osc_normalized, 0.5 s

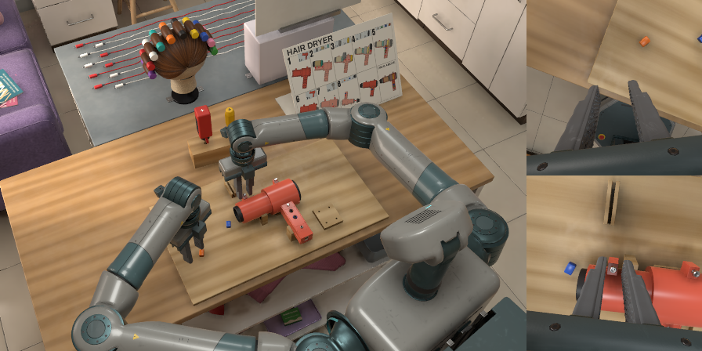R 661 -3 93, 0 0 -100, -19 -98 0, 21. L 539 248 180, 0 0 -100, 35 -94 0, 38. Base. Camera -149 546 1502, 47 -36 -80, -61 -80 0

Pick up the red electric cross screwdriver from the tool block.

[-0.232, -0.308, 0.331, -0.005, 0.001, -0.050, 0.67, 0.000, 0.000, 0.000, 0.000, 0.000, 0.000, 0.41, 0.000, 0.000, 0.000]
